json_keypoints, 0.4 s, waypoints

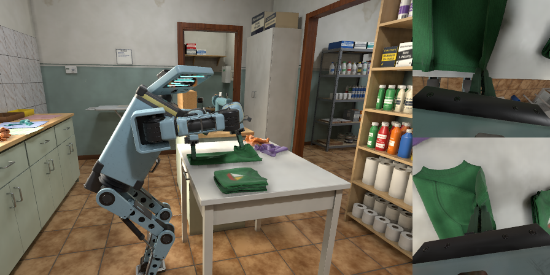R 566 -46 914, 21 -30 -93, -3 -95 30, 4. L 276 -70 868, 1 -28 -96, 0 -96 28, 4. Base. Camera 61 -1280 1291, 22 94 -25, 97 -23 1
{"right": {"points": [540.4, -10.1, 1025.3, 566.4, -34.6, 910.1, 565.7, -57.2, 917.2]}, "left": {"points": [275.4, -36.8, 983.1, 276.2, -81.7, 871.1, 276.3, -58.7, 864.5]}, "base": [0.0, 0.0, 0.000]}

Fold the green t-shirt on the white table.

{"right": {"points": [531.6, 40.5, 987.3, 565.5, 5.2, 877.1, 564.5, -15.8, 885.9]}, "left": {"points": [276.2, -12.9, 972.0, 276.7, -65.1, 863.5, 276.8, -46.4, 856.4]}, "base": [0.0, 0.2, 0.000]}
